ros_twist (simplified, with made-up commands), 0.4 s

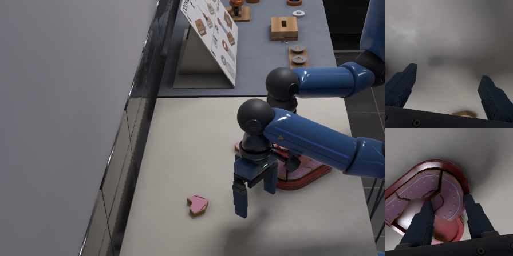R 363 22 42, 0 0 -100, 96 27 0, 47. L 423 186 60, 0 0 -100, 61 79 0, 94. Base. Camera 421 1297 1014, 10 -82 -56, -100 -8 -6

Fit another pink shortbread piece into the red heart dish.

right_twist: {linear: {x: 0.000, y: 0.000, z: -0.020}, angular: {x: 0.00, y: 0.00, z: 0.00}}
right_gripper: {position: 0.062}
left_twist: {linear: {x: 0.000, y: 0.000, z: 0.000}, angular: {x: 0.00, y: 0.00, z: 0.00}}
left_gripper: {position: 0.094}
cmd_vel: {linear: {x: 0.000, y: 0.000}, angular: {z: 0.000}}
